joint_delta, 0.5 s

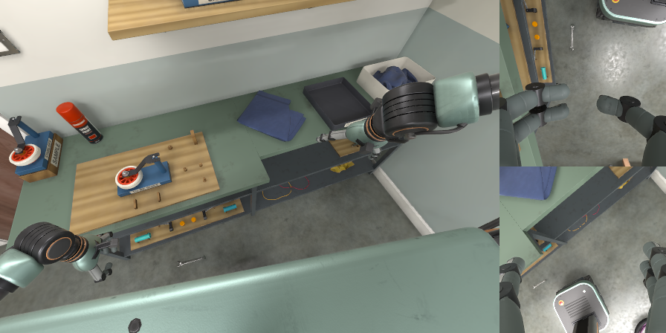R joints -20 126 141 -117 47 14, 421 -342 1126, 39 -12 -91, -43 -90 -7, 126, tips 0 -75 146, 12 74 147, -12 74 147. L joints -34 61 122 49 -75 35, 286 391 896, 0 0 -100, -100 -10 0, 26, tips 0 23 130, 12 -21 131, -12 -21 131. Torso joints 827. Base. Camera 124 -14 1574, 52 -9 -85, -17 -99 0

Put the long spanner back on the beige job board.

R506500500508501494500 L496512503506506507499t500500500i500500500m500500500 T488 B499501500
